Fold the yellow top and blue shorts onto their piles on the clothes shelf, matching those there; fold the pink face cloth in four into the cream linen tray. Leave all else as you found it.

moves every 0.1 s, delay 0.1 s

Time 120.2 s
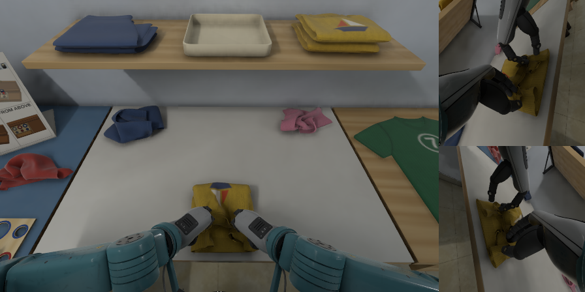C550 R517632290500598517436487576020t515530624i521564625m504564625e603599248 L488632292501598518435514425021t515471624i521436625m504436625e399597256 E500550

B476500500
B468500500
B471500500
B485500500
hold
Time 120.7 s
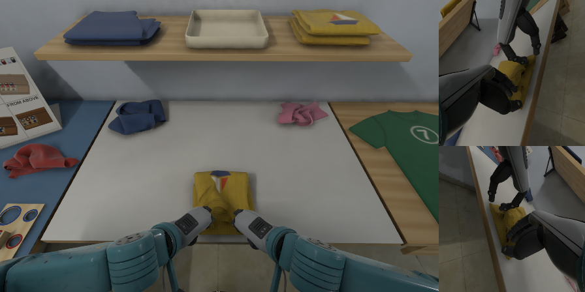C549 R517632291500598518436486576020t515530624i521564625m504565625e603599249 L488632293501598518435514425021t515471624i521436625m504435625e399597257 E500550

hold
hold
hold
hold
hold
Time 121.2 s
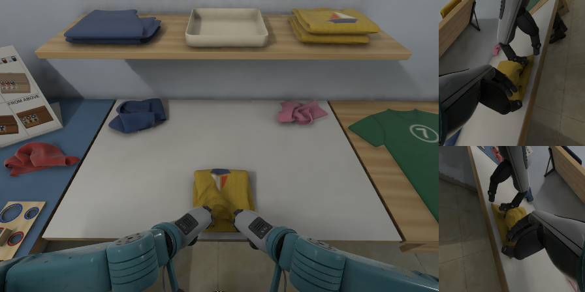C550 R517632290500598518436487576020t515530624i521564625m504565625e603599248 L488632292501598518435514425021t515471624i521436625m504435625e399597257 E500550

R500498500e499500496 L500498500e501501495
R500492500e495499487 L500492500e504501485
R500484500e493494480 L500484500e507496477
R500477499e491488479 L500477499e508491476
R500472500e491486482 L500472500501500500500e509488478
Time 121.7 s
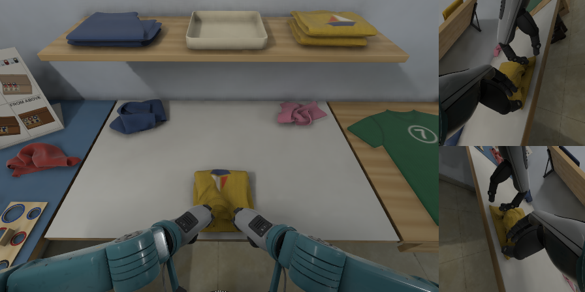C550 R517632291500598517436487576020t515530624i521564625m504565625e601600244 L488632293501598518435514425021t515471624i521436625m504435625e401599252 E500550

R500474500e492485485 L500475500e508486482
R500478500e493484487 L500478500e507485484
R500479500e493484487 L500479500e508485485
R500481500e492484486 L500481500e508486484
R500487500e493484484 L500487500e508486482
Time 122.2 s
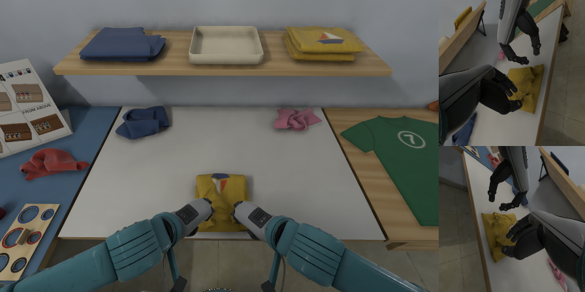C550 R517631295500598517436487576020t515530624i521564625m504565625e597603240 L488631296501598518435514425021t515471624i521436625m504435625e405603246 E500550

Re494492487 Le507493484
R500499500 L500499500500500500500
hold
hold
hold
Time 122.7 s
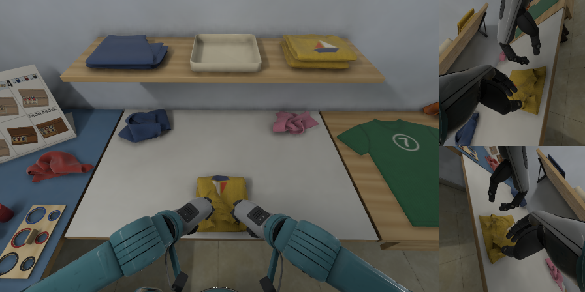C550 R517633296500598517436487576020t515530624i521564625m504565625e595606237 L488633298501598518435514425021t515471624i521436625m504435625e407607242 E500550

Rt500499500i500501500 Lt500501500i500499500m500499500
R500502502501501500500t500496500i500504500m500504500 L499502501500499500500t500504500i500496500m500496500
R501505504 L498505503501499500500
R502508506502502501500 L497508505502498500500
R503510508503503501500 L496510506503497499500
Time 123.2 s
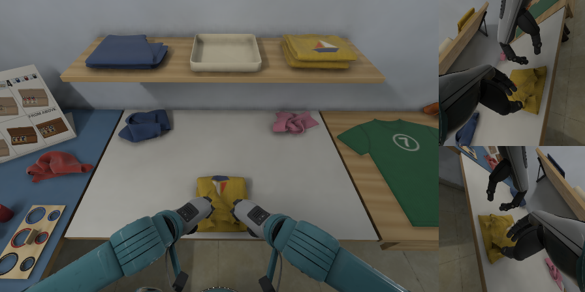C550 R517633297500598518437486576024t515527625i521566625m504567625e595606237 L488633299501598518436514425025t515473624i521433625m504433625e407607242 E500550

R502512509504503501500 L496513507504496499500
R502514510505503501500 L497515508504496499500
R502515511505504501500 L498515508504496499500
R501516510505504501500 L498515509505496499500
R501516510505504501500 L498516509505496499500
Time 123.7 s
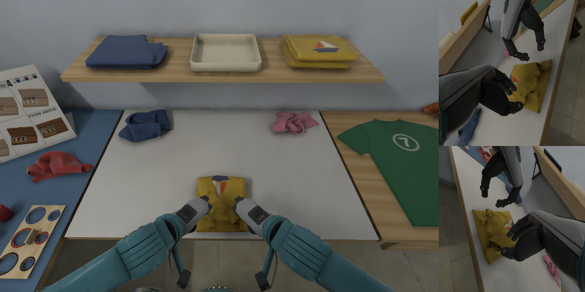C550 R518640303500597525442480579027t515526625i521568625m504568625e594607234 L486640303501597525441520422028t515475624i521432625m504432625e407607238 E500550

R500516510505504501500 L498516508505496499500
R500517509504504501500 L500517508504496499500
R500518508503505502500 L501517508503495499500
R499517509503506502500 L501517508502494498500
R498516509502505502500 L501515509502495498500
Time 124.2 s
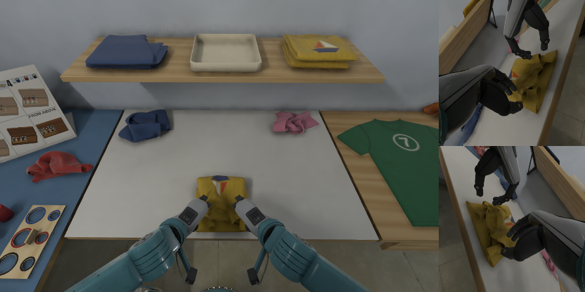C550 R518649308500595532448473581027t515526625i521568625m504568625e590609229 L485649308500595532448527419028t515475624i521432625m504432625e411609233 E500550

R497511510501503501500 L502511510502497499500
R497507511 L503507511
R498503510501501500500 L503503511
R498502508 L503501508
L502501504500499500500
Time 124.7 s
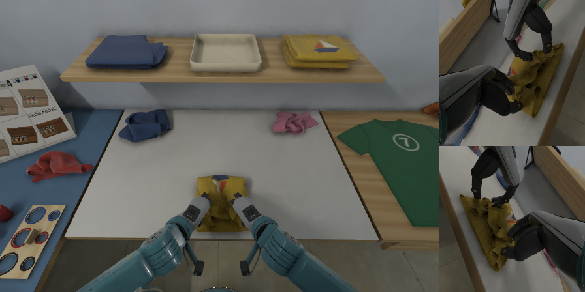C550 R517654313500594534453470583027t515526625i521568625m504568625e584611230 L486654313500594534452530417028t515475624i521432625m504432625e416611233 E500550

R499500502
L500500500
hold
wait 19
R500499499t500506500i500496500m500495500 L500499500t500495500i500504500m500505500
R500497499 L500498500
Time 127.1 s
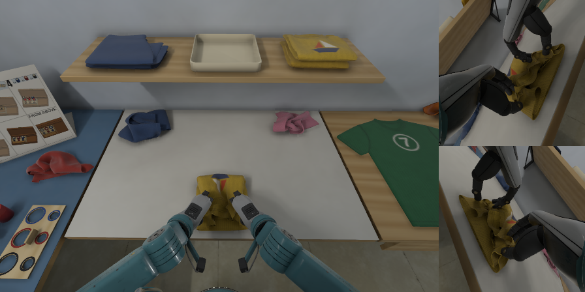C550 R516655314500594535453470583027t515526625i521568625m504568625e584611231 L487654314500594534453530417028t515475624i521432625m504432625e417611234 E500550

R500496499t500506500i500496500m500495500 Lm500505500
R500496499t500505500i500496500m500495500 L500498500t500496500i500504500m500505500
Rt500505500i500496500m500495500 Lm500505500
Rt500505500i500495500m500495500 Lt500497500i500504500m500505500
Rt500505500i500495500m500495500 Lt500497500i500504500m500505500
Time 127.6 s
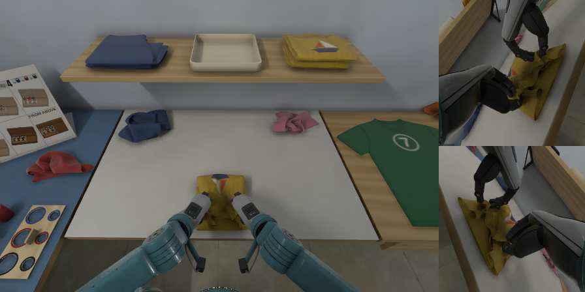C550 R516653314500594535453469583012t515534625i521561625m504560625e584611230 L487653314500594534453530417015t515468624i521438625m504440625e417611234 E500550

Rt500505500i500495500m500495500 Lt500496500i500504500m500505500
Rt500505500i500495500m500495500 Li500504500m500505500
Rt500505500i500495500m500495500 Lt500496500i500504500m500505500
Rt500507499i500494499m500494499 Lt499496500i500504500m500505500
Rt500508499i500493499m500493499 Lt499496500i500505500m500505500
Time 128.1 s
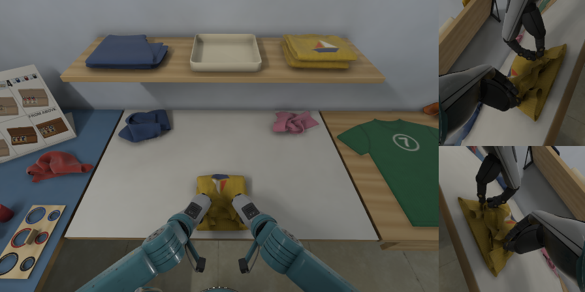C550 R516653314500594535453470583001t515539625i522556626m504555626e584611230 L487653314500594534453530417003t516463624i521444625m504447625e417611234 E500550

Rt500503499i499493499m500492499 Lt500496500i500505500m500505500
Rt500509497i499494498m500495498 Lt500496500i500505500
Rt501518494i498489496m501493496 Lt500495500i500505499
Rt502527491i498487495m501491495 Lt500494500i500505499
Rt502528490i499487494 Lt500493499
